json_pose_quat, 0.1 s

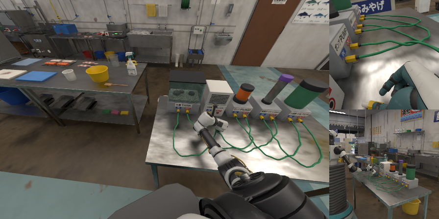R 386 -635 27, 42 -56 -71, -81 -59 -1, 7, tips 18 29 126, 16 59 126, 6 43 74, -10 40 66, -21 39 60. Base. Head -24 42. Camera 82 -37 659, 66 -30 -69, -41 -91 1
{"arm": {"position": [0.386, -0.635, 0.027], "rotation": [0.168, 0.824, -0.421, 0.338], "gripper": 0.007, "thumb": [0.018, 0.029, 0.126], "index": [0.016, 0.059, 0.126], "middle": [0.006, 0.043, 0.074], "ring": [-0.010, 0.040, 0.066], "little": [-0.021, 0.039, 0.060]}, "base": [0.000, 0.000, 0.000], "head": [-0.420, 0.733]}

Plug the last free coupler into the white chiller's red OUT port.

{"arm": {"position": [0.380, -0.638, 0.024], "rotation": [0.172, 0.821, -0.432, 0.332], "gripper": 0.014, "thumb": [0.011, 0.024, 0.124], "index": [0.015, 0.069, 0.126], "little": [-0.021, 0.039, 0.059]}, "head": [-0.418, 0.733]}
